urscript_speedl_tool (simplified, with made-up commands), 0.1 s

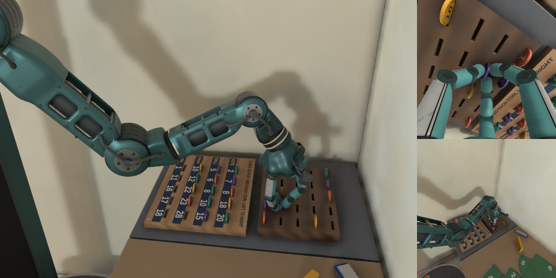R 142 586 740, 0 100 0, -99 0 17, 10, tips 0 -12 153, 12 7 153, -12 7 153. Base. Camera 628, -2 49 87, 100 4 0

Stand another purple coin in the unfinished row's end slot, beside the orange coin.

speedl(in_tool([0.000, -0.001, -0.018, 0.00, 0.00, 0.00]), a=5)
rq_move(255)
set_thumb([0.000, 0.000, 0.000])
set_index([0.000, 0.000, 0.000])
set_middle([0.000, 0.000, 0.000])
set_base([0.000, 0.000, 0.00])
